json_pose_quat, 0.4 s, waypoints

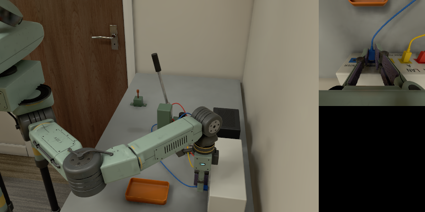R 778 -22 64, 0 -2 -100, -1 100 -2, 16. Base. Camera 780 -786 815, -15 84 -51, 98 17 -1
{"arm": {"position": [0.778, -0.022, 0.064], "rotation": [0.001, 0.003, -1.000, 0.008], "gripper": 0.016}, "base": [0.000, 0.000, 0.000]}

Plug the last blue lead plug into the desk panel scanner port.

{"arm": {"position": [0.790, -0.022, 0.064], "rotation": [-0.007, 0.003, -1.000, 0.008], "gripper": 0.000}}
